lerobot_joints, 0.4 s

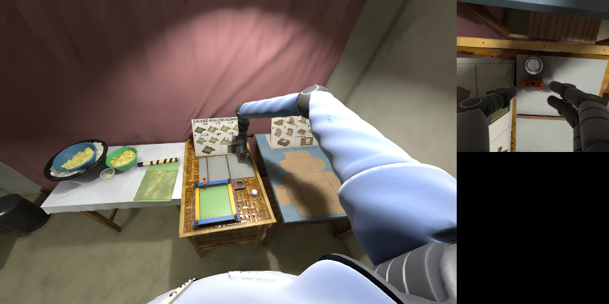R joints 85 21 -122 59 -58 12 -47, 945 -243 89, 0 0 -100, -100 1 0, 59, tips 0 -41 177, 15 40 178, -15 40 178. Torso joints 873. Base. Camera 140 -18 936, 69 -11 -72, -16 -99 0
{"j1.pos": 85.2, "j2.pos": 21.4, "j3.pos": -121.6, "j4.pos": 59.3, "j5.pos": -58.2, "j6.pos": 11.8, "j7.pos": -46.6, "grip.pos": 39, "thumb_x.pos": 0.0, "thumb_y.pos": -41.4, "thumb_z.pos": 176.5, "index_x.pos": 15.2, "index_y.pos": 39.8, "index_z.pos": 178.2, "middle_x.pos": -15.2, "middle_y.pos": 39.6, "middle_z.pos": 178.1, "t1.pos": 873.0, "forward.pos": 0.0, "left.pos": 0.0, "turn_left.pos": 0.0}

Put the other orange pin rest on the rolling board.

{"j1.pos": 83.8, "j2.pos": 20.6, "j3.pos": -121.7, "j4.pos": 57.4, "j5.pos": -57.4, "j6.pos": 11.8, "j7.pos": -47.2, "grip.pos": 39, "thumb_x.pos": 0.0, "thumb_y.pos": -40.8, "thumb_z.pos": 176.5, "index_x.pos": 15.2, "index_y.pos": 40.6, "index_z.pos": 178.3, "middle_x.pos": -15.2, "middle_y.pos": 40.4, "middle_z.pos": 178.1, "t1.pos": 872.9, "forward.pos": 0.0, "left.pos": 0.0, "turn_left.pos": 0.0}
